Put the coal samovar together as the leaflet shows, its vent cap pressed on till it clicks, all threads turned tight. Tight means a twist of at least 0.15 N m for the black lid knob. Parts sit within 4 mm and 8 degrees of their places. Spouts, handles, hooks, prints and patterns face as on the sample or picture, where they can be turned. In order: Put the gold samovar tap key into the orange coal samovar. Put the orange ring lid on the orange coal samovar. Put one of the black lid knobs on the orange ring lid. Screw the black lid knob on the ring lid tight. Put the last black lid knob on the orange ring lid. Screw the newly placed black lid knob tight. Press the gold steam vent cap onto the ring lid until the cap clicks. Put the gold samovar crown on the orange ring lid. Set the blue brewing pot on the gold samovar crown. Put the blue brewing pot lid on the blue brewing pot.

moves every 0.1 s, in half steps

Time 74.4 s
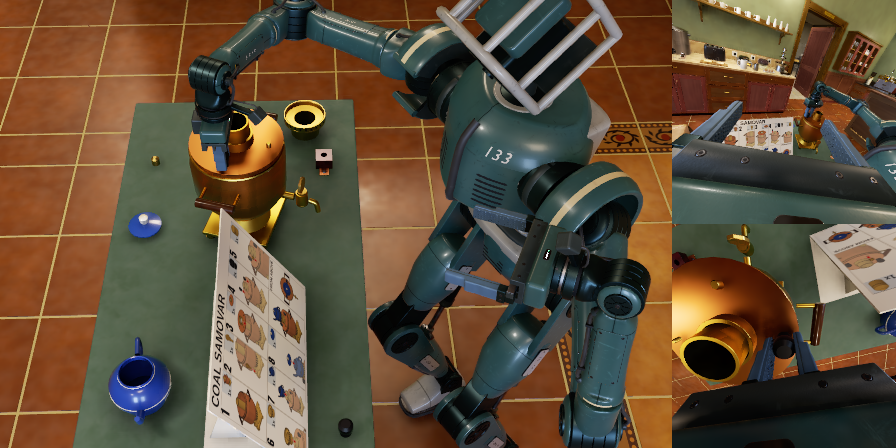C550 R444800545500600499485499401026e479761609 L541727434409507542541497591110e596798402

R500500500503618500500e497496500
R500500500503618500500
R500500500503616500500
R500500500503616500500
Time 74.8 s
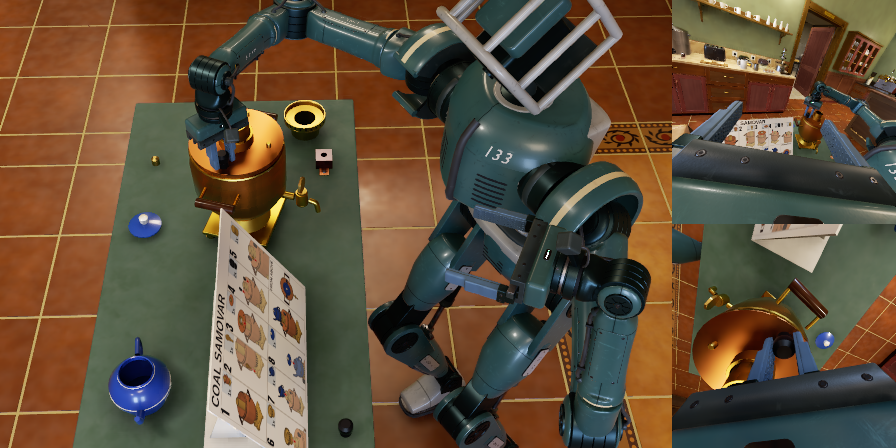C550 R444800545500600499416500445026e479760609 L541727434409507542541497591110e596798402

R500500500503616500500
R501500501503618500500e499496501
R501500501503618500500
R501500501503618500500
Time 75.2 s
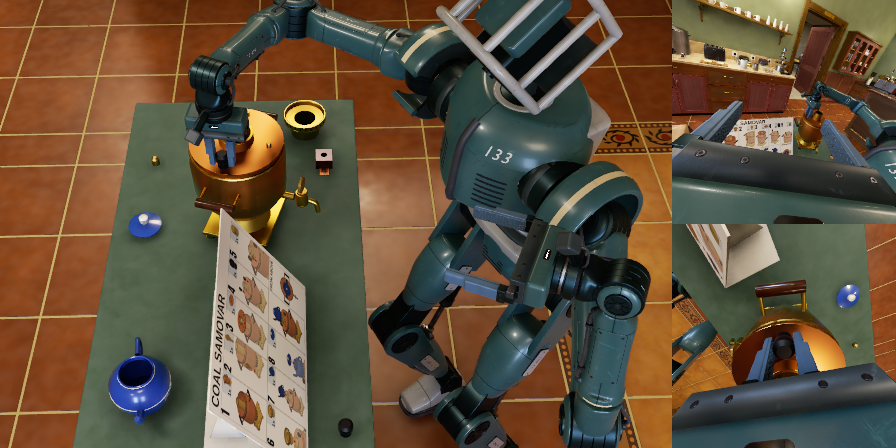C550 R444800545500600499401500515026e479760610 L541727434409507542541497591110e596798402

R500500500503616500500
R500500500503616500500
R500500500503618500500e499494499
R500500500501618501500 Le506500497
